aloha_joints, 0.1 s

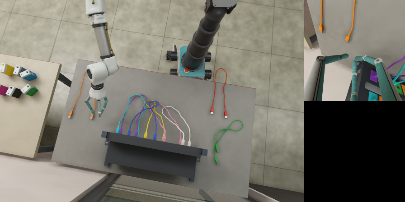R joints 31 81 -64 93 46 -29 -40, 572 -637 101, 57 -13 -81, 22 98 0, 18, tips 0 -29 199, 8 4 199, -7 5 199. Torso joints 543. Base. Camera 713 -332 1218, -20 -1 -98, -3 100 0
[0.534, 1.419, -1.114, 1.624, 0.811, -0.500, -0.694, 0.10, 0.000, -0.029, 0.199, 0.008, 0.004, 0.199, -0.007, 0.005, 0.199, 0.543, 0.000, 0.000, 0.000]

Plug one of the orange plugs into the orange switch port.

[0.494, 1.356, -1.133, 1.456, 0.811, -0.399, -0.731, 0.10, 0.000, -0.029, 0.199, 0.008, 0.004, 0.199, -0.007, 0.005, 0.200, 0.543, 0.000, 0.000, 0.000]
